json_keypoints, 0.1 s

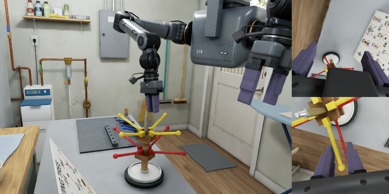R 423 -42 271, 3 19 -98, 2 -98 -19, 26. L 522 413 434, 12 -10 -99, 98 -15 14, 94. Base. Camera 1037 610 550, -64 -73 -24, -76 65 4
{"right": {"points": [419.8, -64.5, 388.4, 422.5, -19.4, 274.8, 423.6, -65.0, 266.2]}, "left": {"points": [506.9, 424.5, 552.5, 577.5, 404.5, 441.8, 465.8, 421.1, 426.3]}, "base": [0.0, 0.0, 0.000]}

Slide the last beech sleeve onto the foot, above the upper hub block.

{"right": {"points": [400.2, -92.3, 382.7, 419.9, -42.9, 270.4, 408.8, -106.0, 259.4]}, "left": {"points": [506.7, 424.1, 552.1, 577.2, 404.2, 441.3, 465.5, 420.8, 425.9]}}
